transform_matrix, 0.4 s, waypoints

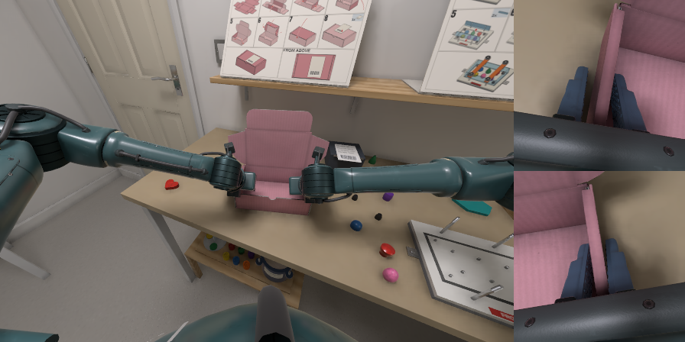R 523 -125 30, 68 -13 -72, -5 -99 13, 15. L 528 87 27, 66 -3 -75, -5 -100 -1, 25. Base. Camera 113 6 412, 79 5 -62, 7 -100 0
right matrix: 0.734 -0.047 0.678 0.523 0.052 -0.991 -0.125 -0.125 0.677 0.127 -0.725 0.030; gripper: 0.015
left matrix: 0.754 -0.054 0.655 0.528 -0.044 -0.999 -0.031 0.087 0.656 -0.006 -0.755 0.027; gripper: 0.025
base: 0.000 0.000 0.000

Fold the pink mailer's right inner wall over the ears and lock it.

right matrix: 0.745 -0.064 0.664 0.523 0.061 -0.985 -0.163 -0.129 0.665 0.162 -0.729 0.015; gripper: 0.029
left matrix: 0.746 -0.056 0.664 0.528 -0.045 -0.998 -0.033 0.087 0.664 -0.005 -0.747 0.022
